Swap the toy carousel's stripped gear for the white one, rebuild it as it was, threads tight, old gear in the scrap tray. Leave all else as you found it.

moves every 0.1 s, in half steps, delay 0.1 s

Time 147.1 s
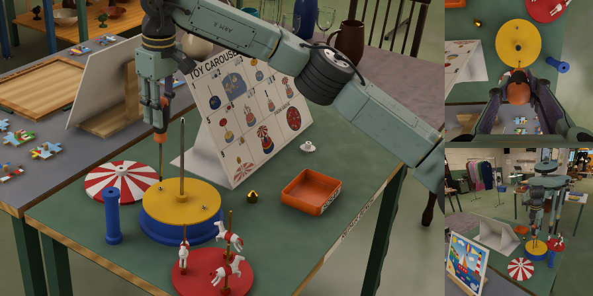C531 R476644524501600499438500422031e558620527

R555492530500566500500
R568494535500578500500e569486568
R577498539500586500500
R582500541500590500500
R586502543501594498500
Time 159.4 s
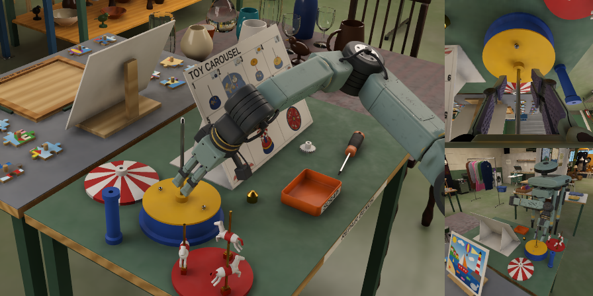C531 R493675511458585532440501420044e581630556

hold
hold
R492516508
R484532513
R481540514499502502500
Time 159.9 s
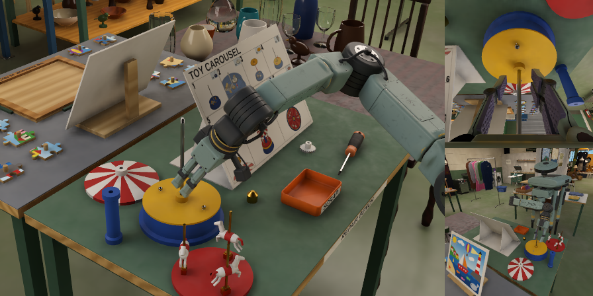C531 R492677512458585532439500421044e581630556

R482536512
R486528512
R491520507
R494510504
hold
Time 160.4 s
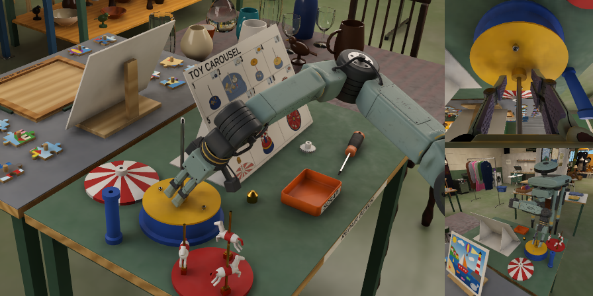C531 R488685515458585532439500421044e580635557

hold
R500500500500500500474
hold
hold
hold
hold
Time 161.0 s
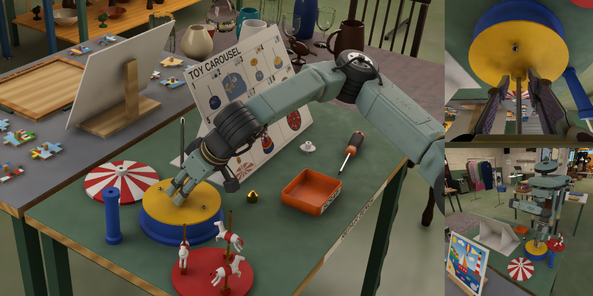C531 R488685515458585532439500421030e580635557

hold
hold
hold
hold
hold
R500492500
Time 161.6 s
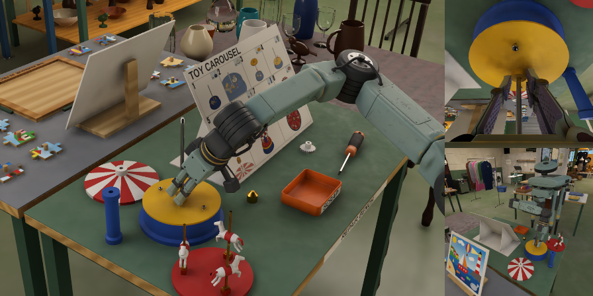C531 R488685515458585532439500421027e580635557

R500484500
hold
R500494500
hold
hold
R500476500
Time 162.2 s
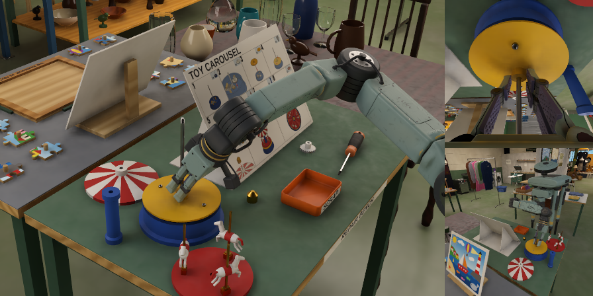C531 R488683515458585532439500421027e580634556

R500450500e502484496
R502430501
R500420500
R500416500
R501416498
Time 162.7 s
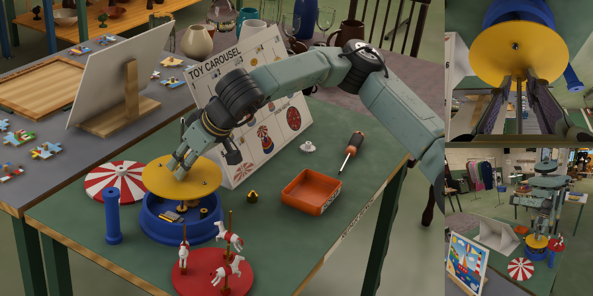C531 R488665515458585532439500421027e581626554

R500416500
R500416500
R500414500
R500418500e496472479
R500430500
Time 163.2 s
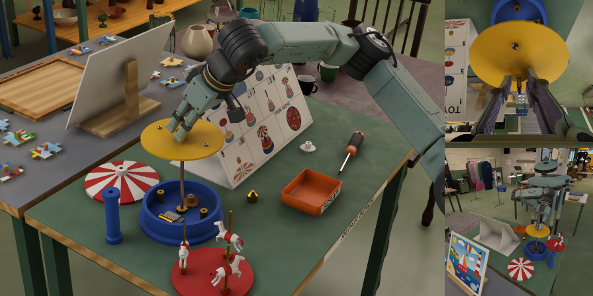C531 R488644515458585532439499421027e582617550

R500442500
R504452500
R512460497
R539466490500502500500
R566472482501506498500
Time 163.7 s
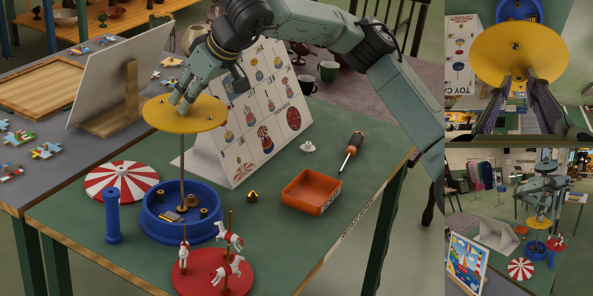C531 R492629514458585532438499421027e583610546

R592488478500512500500
R604510474500518500500
R606536475501526498500
R596558478499532497500
R581582482499538497500e514502508
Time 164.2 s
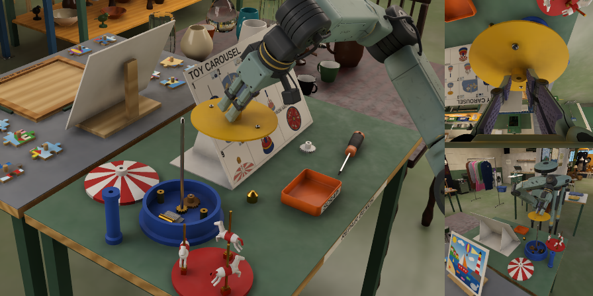C531 R518634507464584540425499434027e595607550

R568598488499544497500e500504504
R553608492499546497500
R540610493499544497500e476512496
R532614496498544499500e453540504
R526614496498544499500e446548503
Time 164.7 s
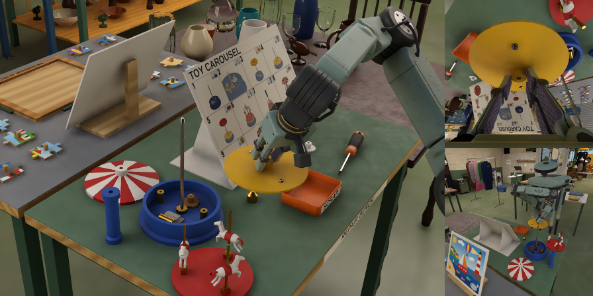C531 R532660505482584551406500467027e593608550

R522614494498538499500e453538498
R522612494500532500500
R515594495499520502500
R510578496497510501500
R505558498
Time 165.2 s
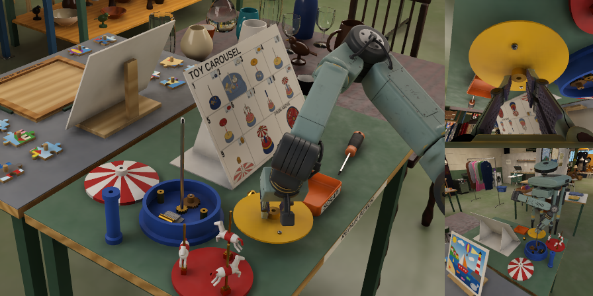C531 R537691504498585553400500496027e579620550

R501540498
R501528498
R500516500
R500506500
R500502500
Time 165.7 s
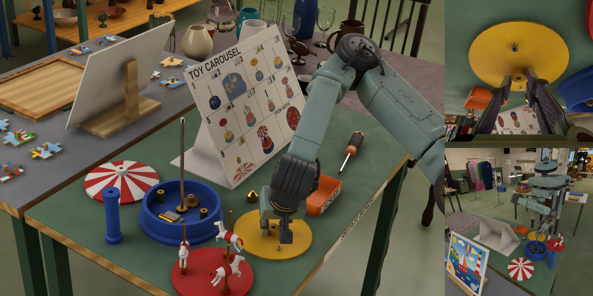C531 R537698504498585553400500496027e577623550

hold
hold
R500500500500500500517
hold
hold
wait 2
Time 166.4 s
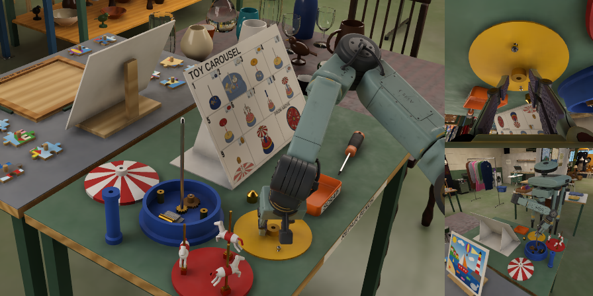C531 R537698504498585553400500496040e577623550

hold
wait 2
R500484489
R500466478
R502460475
R502466479500502500487
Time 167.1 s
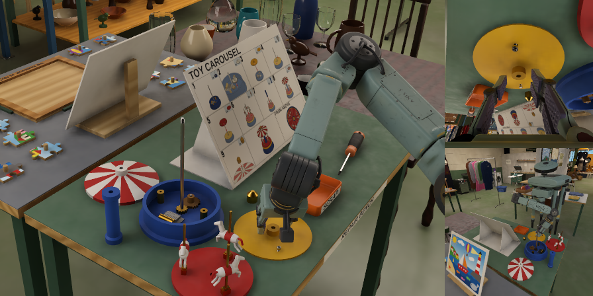C531 R537694501497585553400500496044e577621549

R502478490500510500500
R504488502498520499500
R511492509498538499500
R518490514496552500500
R520490515496560500500
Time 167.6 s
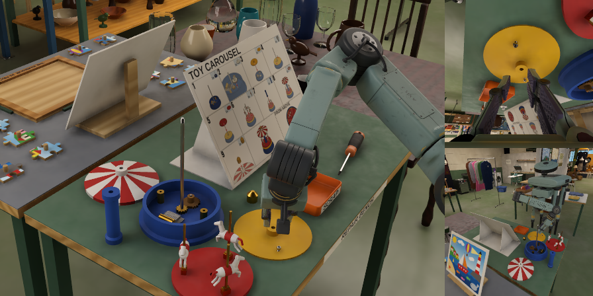C531 R539688499506586551401500512031e576619546

R522490514496564500500
R525492513497564503500
R527494509497564503500
R528494505497564503500
R525494502496562505500e531514528
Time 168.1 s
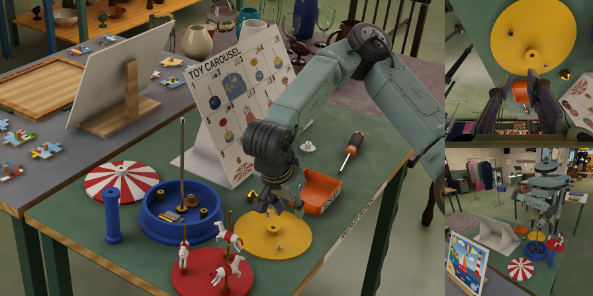C531 R545686503531588536425500566031e582617550

R526496500496562505500e531528535
R526498496497564503500e538514529
R522498490498566504500e537512526
R514498487500564506500e531524528
R501500487500562506500
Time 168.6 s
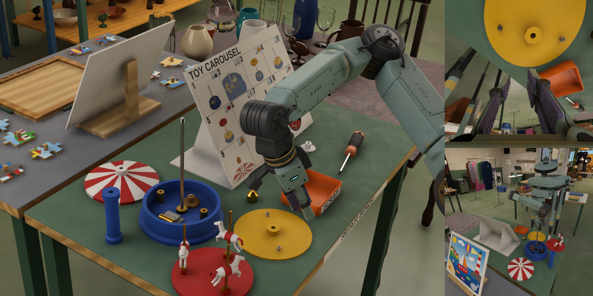C531 R552685502542590510476500597031e592620557

R488500488500564504500e523516518
R469500491500564504500e513524516
R456500497500562504500e510512508
R443496506502562505500e505516509
R436494512502562505500e500524511
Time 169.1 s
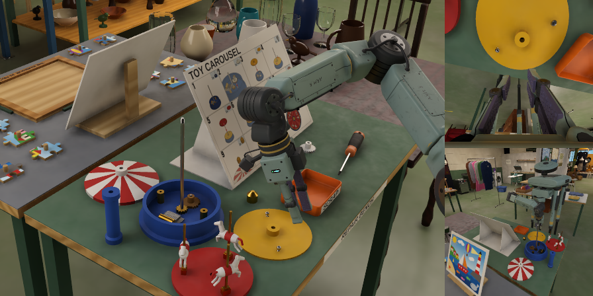C531 R547685499536592486536500593031e597625562

R432496517502564505500e502510505
R432496521503562503500e500510504
R431492525503564503500e498518506
R430492527503564503500e499504502
R431494530505564504500e500488496
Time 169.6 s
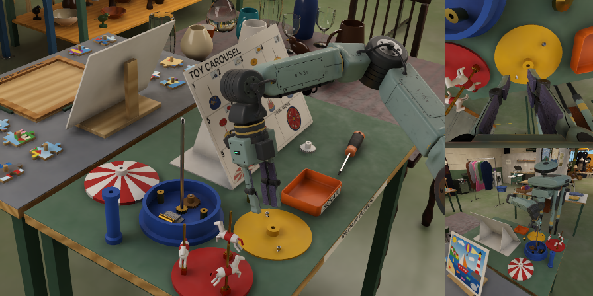C531 R528683504520594471582500557031e596629563

R433494530506562502500e494498498
R431494534506564502500e492508499
R431496536504564502500e491500496
R435496536504564502500e490488492
R435494536506564500500e485500494
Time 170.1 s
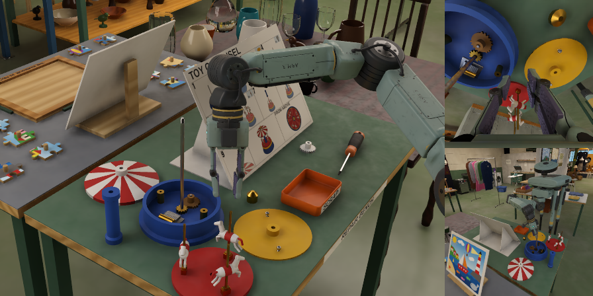C531 R509681513501595469600499499031e594629562

R439498537506562500500e483504493
R447504534504554500500
R461508525502540501500
R477510514502524501500
R489508506502512501500
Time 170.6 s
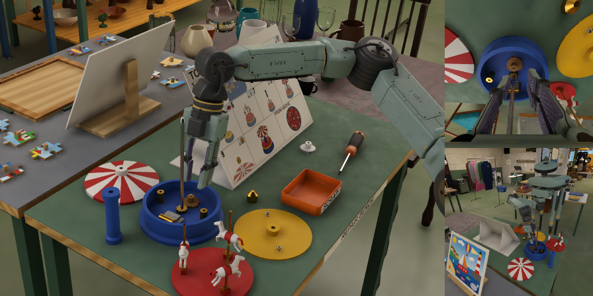C531 R494681522486596476586499449031e590628560

R497502501
hold
hold
R500516500
R500532500
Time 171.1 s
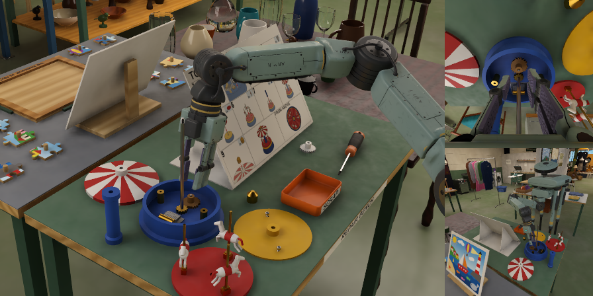C531 R493683523485596477583500445031e590628560

R500540500
R500536500
R500528500
R500522500
R502512501
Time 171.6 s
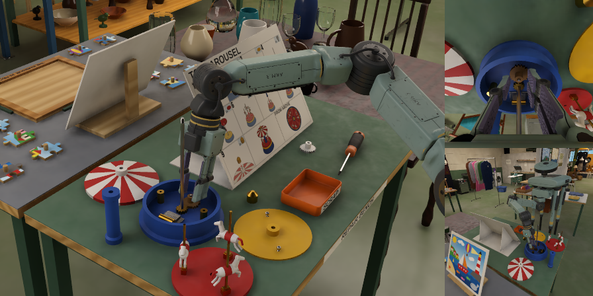C531 R493691523485596477583500445031e589631561

hold
hold
R498500499500500500479
hold
R500500500
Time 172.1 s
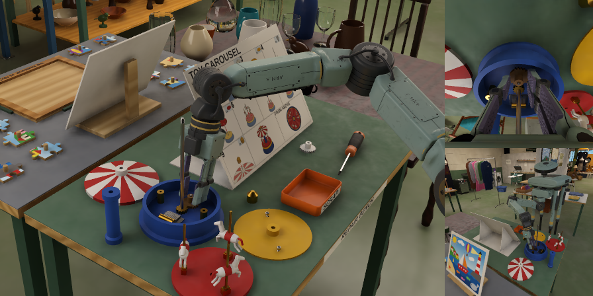C531 R493693523485596477583500445029e589632561

hold
hold
hold
hold
R500500500500500500494
R500500500500500500504
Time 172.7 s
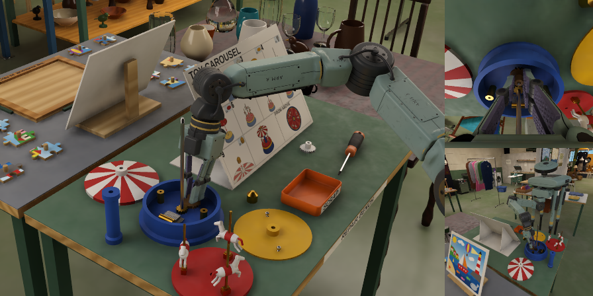C531 R493693523485596477583500445015e589632561

hold
hold
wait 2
R500484500
R500466500
R500456500
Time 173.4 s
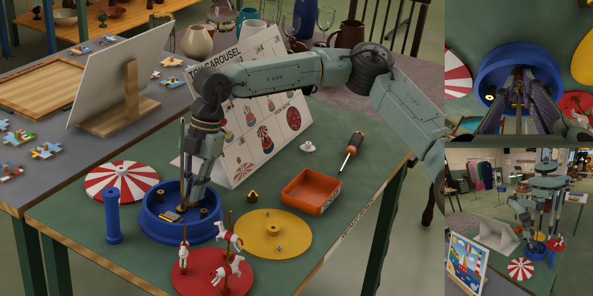C531 R493692523485596477583500445015e589631561

R500458500
R502466501
R508474501
R526482506
R548484514500498500500
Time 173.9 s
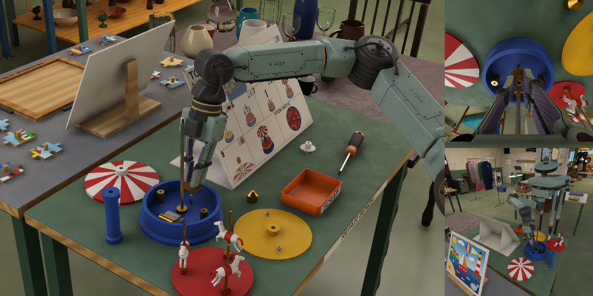C531 R494682524485596477583500445015e590627560

R575486523
R595486527498496499500e587514537
R607488530498494499500e597530539
R613492530e605524529
R615498527499496497500e608514517
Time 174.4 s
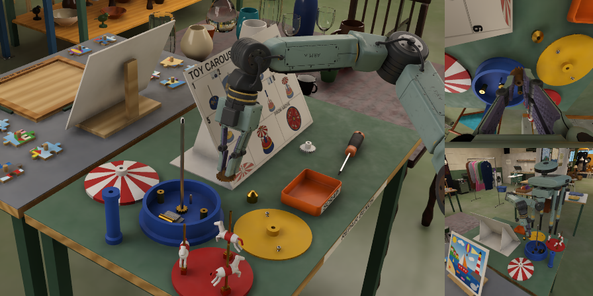C531 R515678530484596477585501447015e611628567

R614504524499494497500e609512509
R613514520499494497500e610518503
R612524517e612526497
R605530514501496498500e605532492
R590532512499494497500
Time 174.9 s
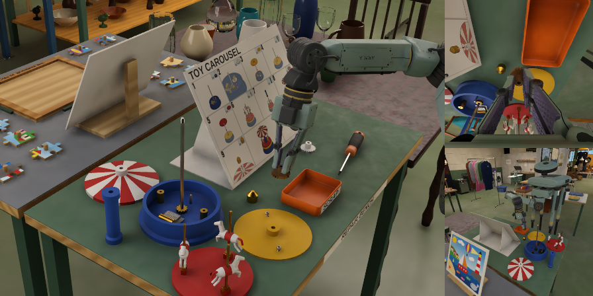C531 R546680536485596476587501450015e643633569

R565526510499496497500
R540516508
R519508506
R506502502
hold
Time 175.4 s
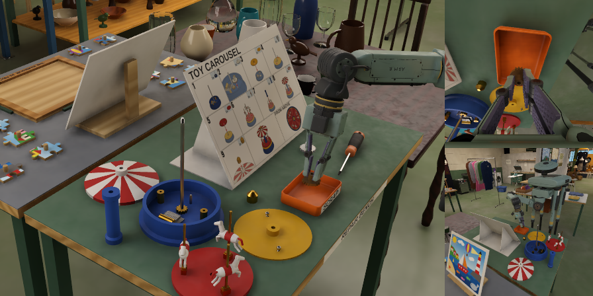C531 R562686538487596476588500452015e658638567

hold
R506520507
R510540513
R508548512
R502544505
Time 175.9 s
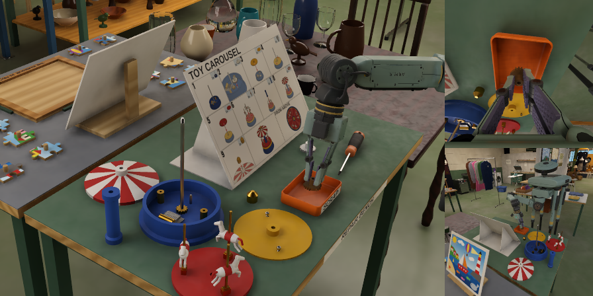C531 R563691540487596476588500452015e660640567

R500532500
R500520500
hold
R500502500
hold
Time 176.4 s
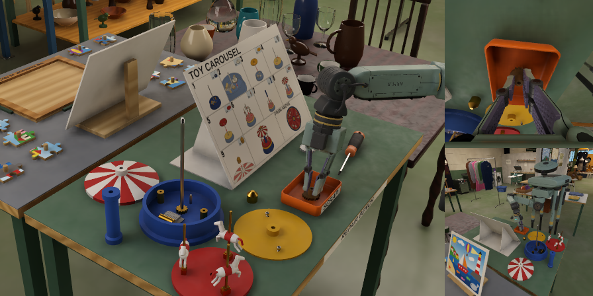C531 R563697540487596476588500452015e661643567

hold
R500500500500500500516
hold
hold
hold
hold
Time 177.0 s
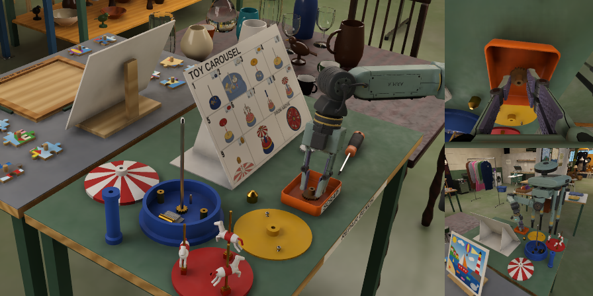C531 R563697540487596476588500452031e661643567

hold
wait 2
R500478500
R500456500
R500450500
R501460503e496488498
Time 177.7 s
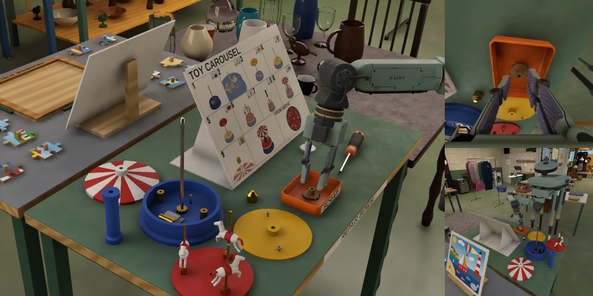C531 R563691540487596476588500452031e661641567

R501474513
R502488531
R505494561
R507496586
R512498605
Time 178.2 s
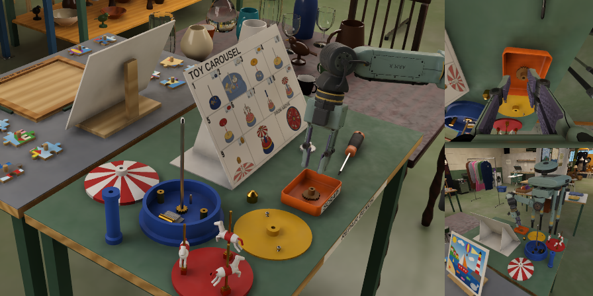C531 R564686550487596476588500452031e661640566

R516502611
R519508614
R517510614e491516507
R510508604502502501500e483518510
R505506596e476510511
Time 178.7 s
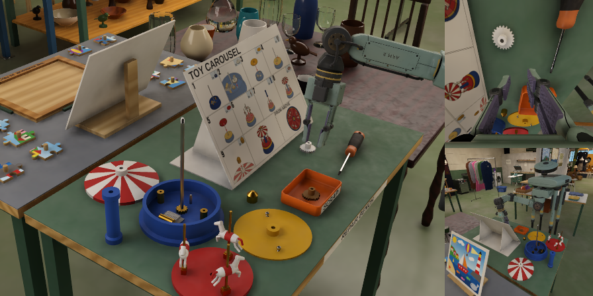C531 R568687580487596475588500452031e661644567

R503504575
R500502546
R500502522503500499500
hold
hold
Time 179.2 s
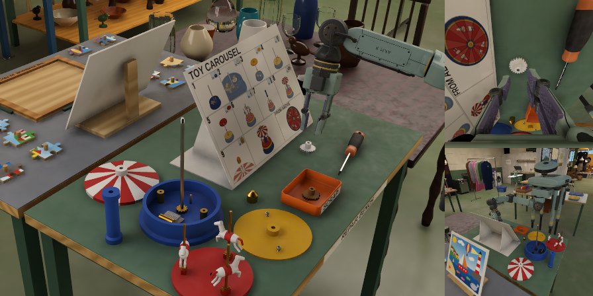C531 R569688595486596476588500452031e656645569

hold
R500514500500512500500
R498528499500520500500
R498534499500518500500
R498538499500512500500
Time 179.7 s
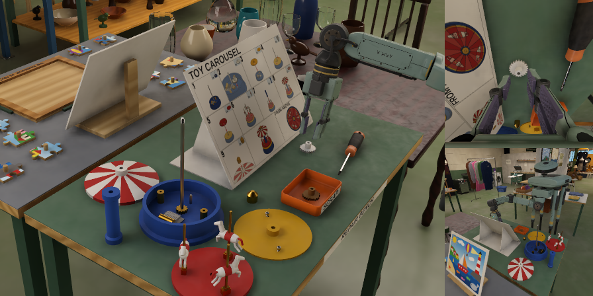C531 R569692594484596477583500444031e658646569

R500534500500506500500
R500524500
R500512500
hold
hold
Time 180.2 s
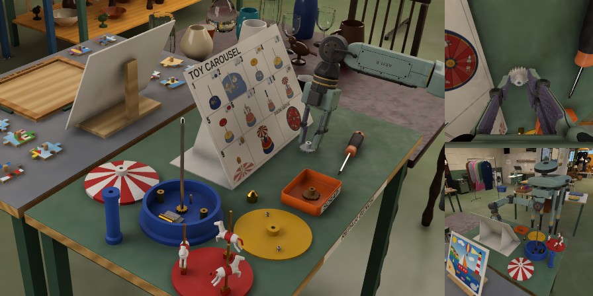C531 R569698594484596478580500440031e659650569

R500500500500500500479
hold
hold
hold
hold
hold
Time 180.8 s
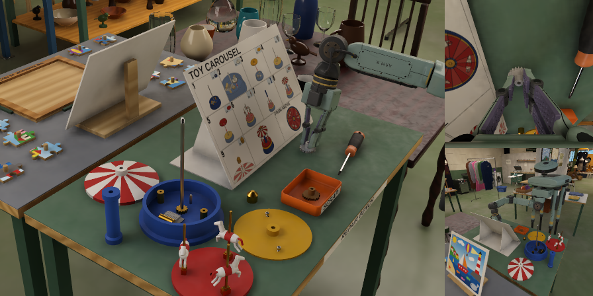C531 R569698594484596478580500440015e659650569

hold
R500500500500500500494
R500500500500500500504
hold
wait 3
R500480500
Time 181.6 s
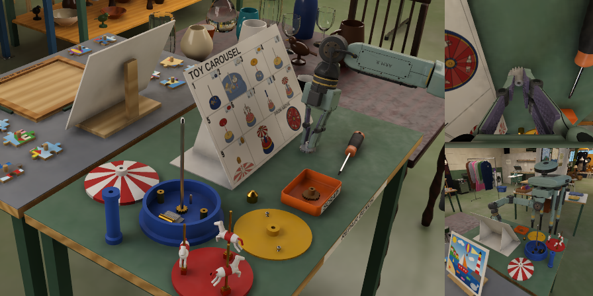C531 R569698594484596478580500440015e659650569

R500464500
R496468494
R488480486
R470484468
R455480448
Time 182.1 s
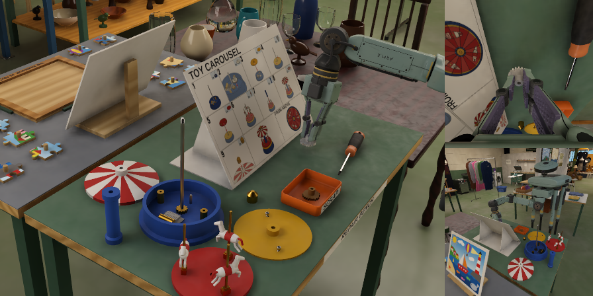C531 R567692593484596478580500440015e658646568

R439474429
R430470418
R426468412500498500500
R426468412e442480508
R427470411
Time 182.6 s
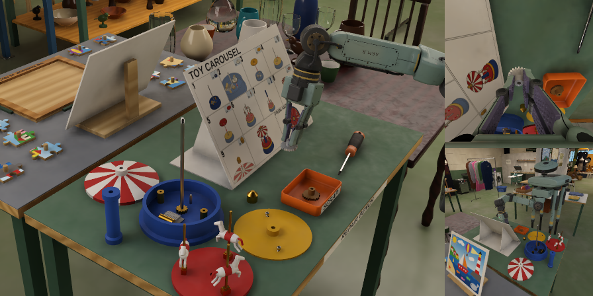C531 R551685574484596478581500441015e648640570

R427472411
R423472409499498502500
R424476414500496500500
R419484414
R414494420499498502500e408492492
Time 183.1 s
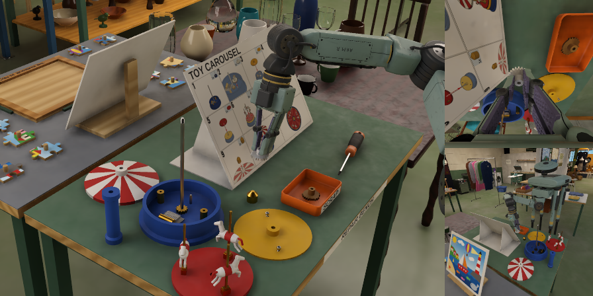C531 R528677547485596478582500443015e623631570

R407502428499496502500
R401510437
R402512444
R408510450
R429506462
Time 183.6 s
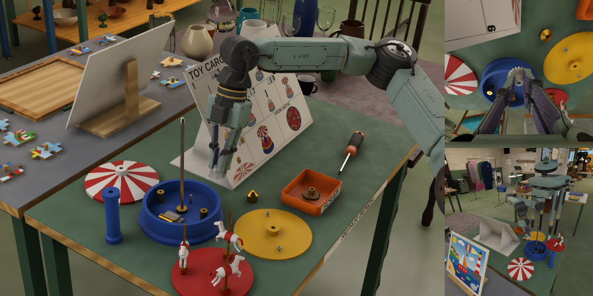C531 R504678530486596477583499444015e600630565

R451508473499500502500
R474514489
R492524499
R499526502
R502522501
